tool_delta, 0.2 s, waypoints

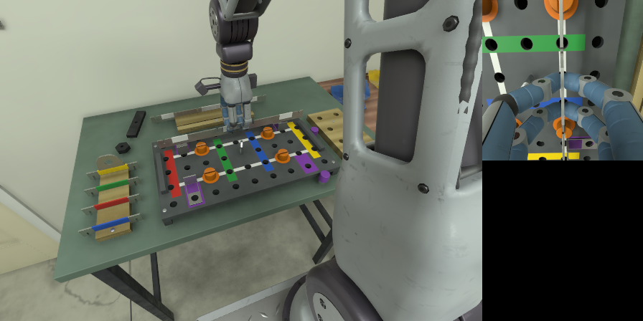R -15 387 489, 0 100 0, -34 0 94, 0, tips 18 -6 145, 18 6 145, -18 6 145, -18 -6 145. Camera 461, 0 73 68, 100 0 0

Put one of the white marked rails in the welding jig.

R500500507500500499501t500528481i500459468m500460468r500540469
